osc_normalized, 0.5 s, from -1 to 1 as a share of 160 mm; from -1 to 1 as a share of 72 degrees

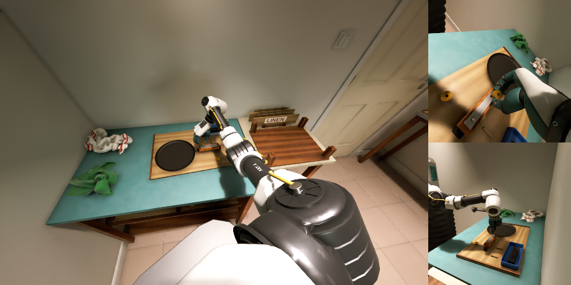R 531 -347 890, 0 0 -100, 16 99 0, 17, tips 15 31 124, 24 63 126, 6 62 125, -10 43 56, -22 42 51. Base. Head -38 47. Camera 62 -54 1493, 53 -42 -74, -62 -79 1

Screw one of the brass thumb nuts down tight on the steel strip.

[0.000, 0.000, -0.028, 0.001, 0.001, 0.034, 0.96, 0.009, 0.001, 0.000, -0.003, -0.007, -0.004, 0.000, 0.000, 0.000, 0.000, 0.000, 0.000, 0.000, 0.000, 0.000, 0.000, 0.000, 0.000, 0.000, 0.000]
